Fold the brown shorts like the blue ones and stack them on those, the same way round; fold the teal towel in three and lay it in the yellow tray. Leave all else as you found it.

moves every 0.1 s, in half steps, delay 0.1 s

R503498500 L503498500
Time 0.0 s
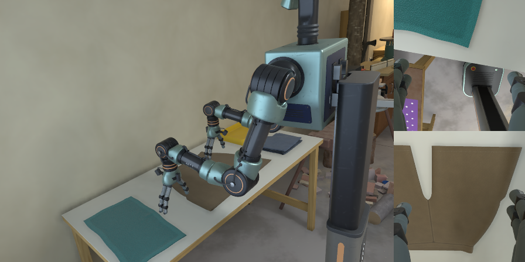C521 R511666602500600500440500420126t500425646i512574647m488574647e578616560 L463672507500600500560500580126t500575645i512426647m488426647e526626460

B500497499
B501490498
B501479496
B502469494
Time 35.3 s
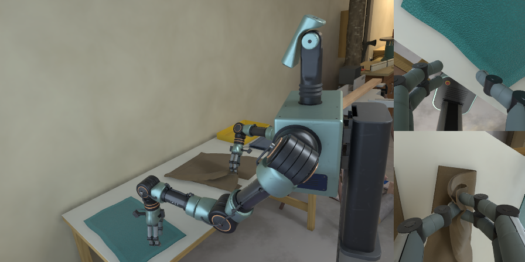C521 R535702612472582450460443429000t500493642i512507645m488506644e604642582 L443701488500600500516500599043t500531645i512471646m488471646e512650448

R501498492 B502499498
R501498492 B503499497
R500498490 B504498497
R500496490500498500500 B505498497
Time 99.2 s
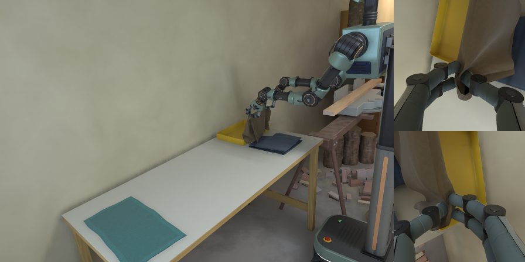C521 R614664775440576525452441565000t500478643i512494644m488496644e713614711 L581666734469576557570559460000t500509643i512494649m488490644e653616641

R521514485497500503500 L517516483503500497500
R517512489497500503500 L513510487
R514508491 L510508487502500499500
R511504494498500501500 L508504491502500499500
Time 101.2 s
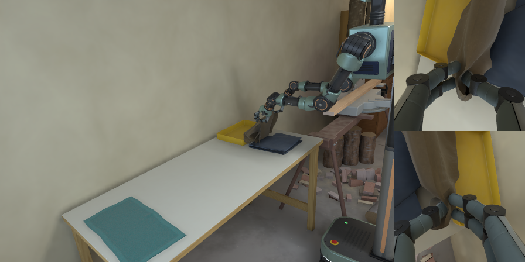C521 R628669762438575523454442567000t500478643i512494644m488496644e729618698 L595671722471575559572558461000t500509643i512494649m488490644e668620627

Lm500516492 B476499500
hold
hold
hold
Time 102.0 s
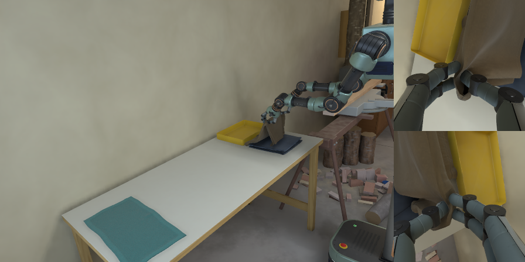C521 R636669755438575523454442567000t500478643i512494644m488496644e736618691 L603671715471575559572558461000t500509643i512494649m488490644e676620620

hold
hold
hold
L502496499
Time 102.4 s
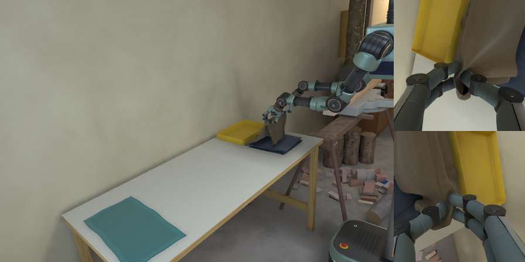C521 R638668754438575523454441567000t500478643i512494644m488496644e736617691 L605670714471575559571559462000t500509643i512494649m488490644e676619620

R506494495 L506494495
hold
hold
hold
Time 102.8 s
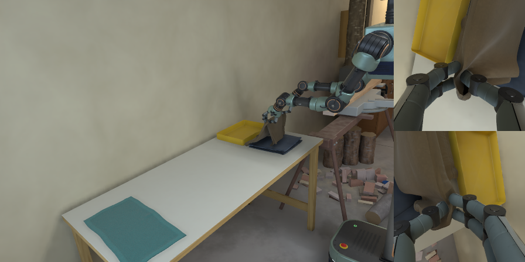C521 R638668754438575523454441567000t500478643i512494644m488496644e737618691 L605670714471575559571559462000t500509643i512494649m488490644e676620620

hold
hold
hold
hold
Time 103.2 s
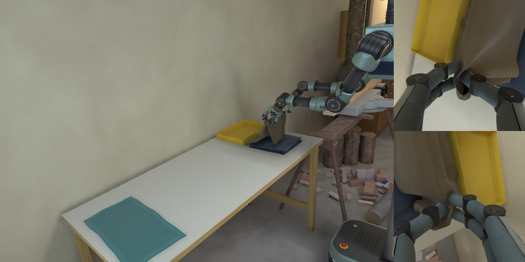C521 R637668754438575523454441567000t500478643i512494644m488496644e736618691 L605671714471575559571558461000t500509643i512494649m488490644e676620620

hold
hold
hold
R502496499 L500496497
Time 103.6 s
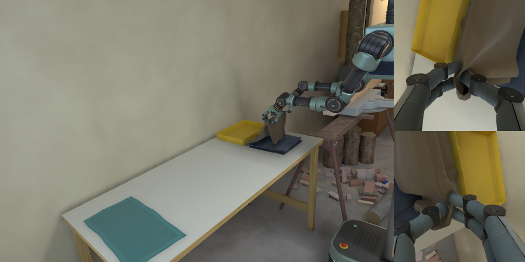C521 R638668754438575523454441567000t500478643i512494644m488496644e736618691 L605670714471575559571559462000t500509643i512494649m488490644e676620620

R502490499 L500490497
R503482500 L502482499
R501470502500500497500 L501470502497500500500
R499458506 L498458504496500501500
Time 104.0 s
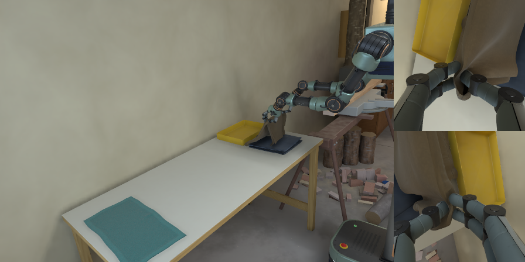C521 R637667754438575523454441567000t500478643i512494644m488496644e736618691 L605669714471575559571558461000t500509643i512494649m488490644e676620620

R495450509500498497500 L495450507496500501500
R493450511499498496500 L494448508494500499500
R492452512501498494500 L490450510
R489454512 L488454510496502501500
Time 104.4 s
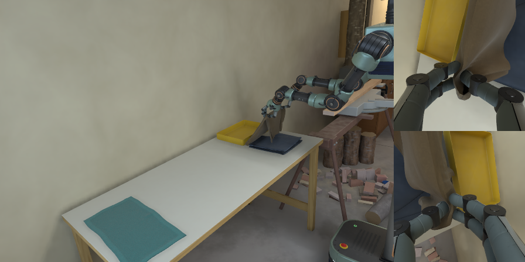C521 R636658756440577522452443567000t500478643i512494644m488496644e734615693 L604660715471577557571557459000t500509643i512494649m488490644e675618624

R487458513502500496500 L486458511
R484458516505500496500 L483458514497500503500
R480460519 L478460518495500504500
R477466522503500497500 L475464520495500504500
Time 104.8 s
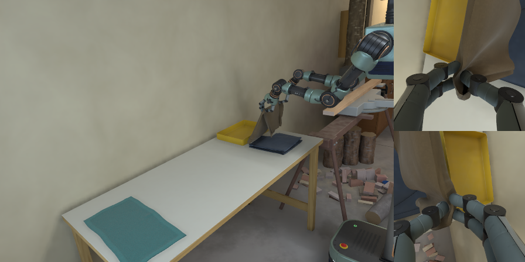C521 R633649759442578524450443565000t500478643i512494644m488496644e729611696 L600651719471578555571557458000t500509643i512494649m488490644e671614628

R473464527503500497500 L472464526
R472468529503500497500 L469470525497500503500
R470472527503500497500 L466472525495500504500
R474476524503500497500 L469474523
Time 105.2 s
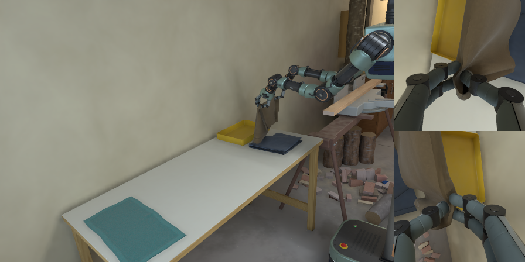C521 R626643765444579525449443564000t500478643i512494644m488496644e723603702 L594645724469579553570557456000t500509643i512494649m488490644e665607633

R481482518503500497500 L477482516500500503500
R490488510 L486488509500500503500
R497492503
R503494500 L500494497
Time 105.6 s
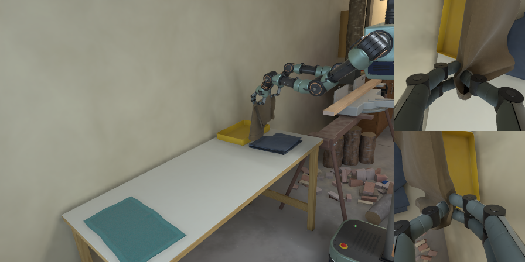C521 R621640769445579526448443563000t500478643i512494644m488496644e719595707 L589641729468579552569557455000t500509643i512494649m488490644e660600637

hold
hold
hold
hold
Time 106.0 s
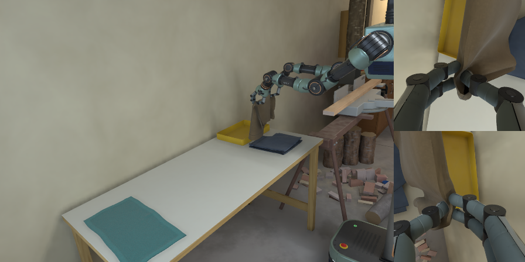C521 R621639770445579526448443563000t500478643i512494644m488496644e718595707 L588641729468579552569557455000t500509643i512494649m488490644e659599638

B502500500
B511500500
B523501500
B535501500
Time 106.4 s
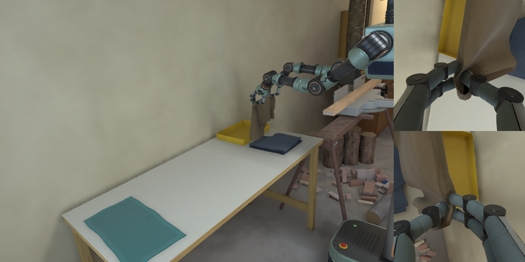C521 R620639770445579526448443563000t500478643i512494644m488496644e717595708 L588640730467579552568558455000t500509643i512494649m488490644e658599639

B542502500
B547502500
B549502500
B545501501
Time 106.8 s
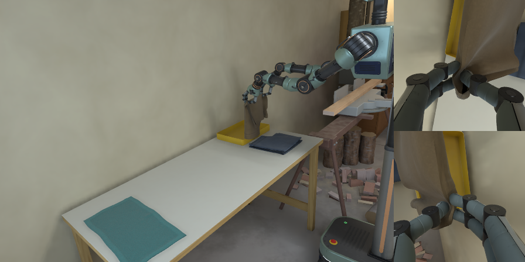C521 R607640782445579526448443563000t500478643i512494644m488496644e704594720 L574641742468579552569557455000t500509643i512494649m488490644e645599650

B539501501
B528501500
B517501500
hold
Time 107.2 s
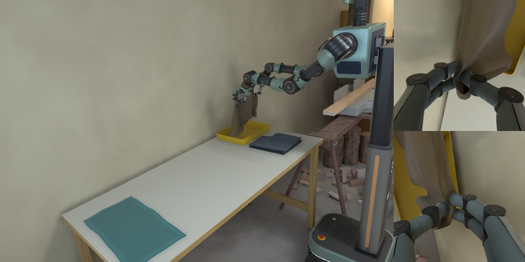C521 R593640793445579526448443563000t500478643i512494644m488496644e692595730 L561642753468579551569557455000t500509643i512494649m488491644e633600660

hold
hold
hold
hold
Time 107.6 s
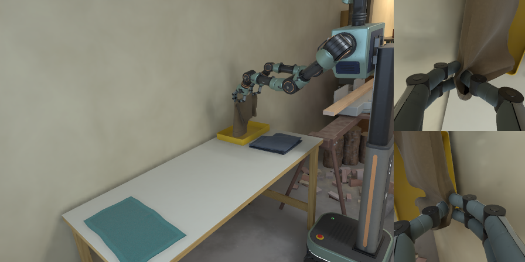C521 R593639793445579526448443563000t500478643i512494644m488496644e691595731 L561641752467579552569557455000t500509643i512494649m488490644e632600661

hold
hold
hold
hold
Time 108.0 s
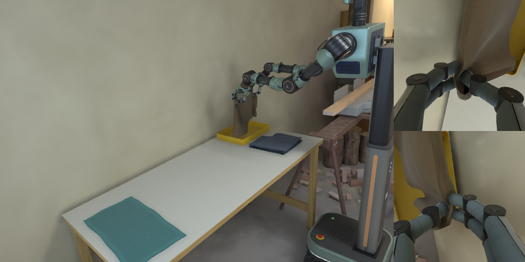C521 R592640794445579526448443563000t500478643i512494644m488496644e690595731 L560641753468579552569557455000t500509643i512494649m488491644e631599661

hold
R505494496 L505496496
hold
hold
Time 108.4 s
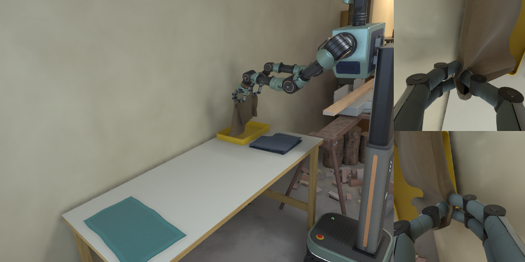C521 R593639793445579526448443563000t500478643i512494644m488496644e690595731 L560641753467579552569557455000t500509643i512494649m488490644e631599662

hold
L502496496
hold
hold
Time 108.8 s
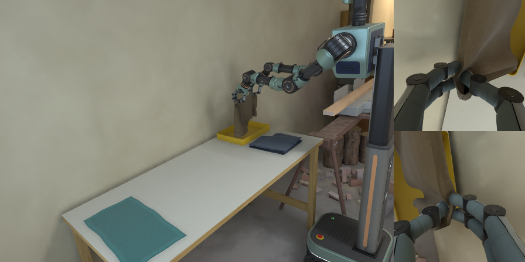C521 R592639793445579526448443563000t500478643i512494644m488496644e690595731 L560641753467579552569557455000t500509643i512494649m488490644e631599662

hold
hold
hold
hold
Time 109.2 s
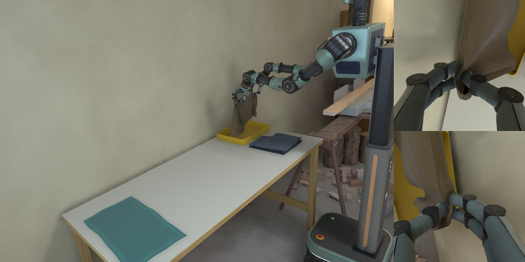C521 R593639793445579526448443563000t500478643i512494644m488496644e690595731 L560641753467579552569557455000t500509643i512494649m488490644e631599662

hold
hold
hold
hold
